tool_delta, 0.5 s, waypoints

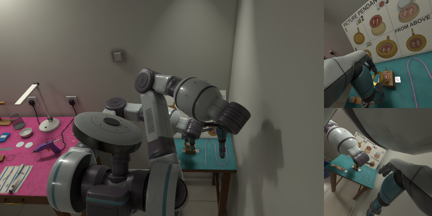R 194 763 751, 0 100 0, 19 0 98, 119, tips 21 -14 152, 30 130 154, 6 130 155. L 73 1070 1043, -1 100 0, 35 0 -94, 25, tips 24 -26 134, 25 -89 135, 8 -56 79. Base. Camera 1145, -5 60 80, 100 8 0

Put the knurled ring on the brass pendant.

R500500500 L516489522500500500485t500495498i501506498m500501501 B500500500
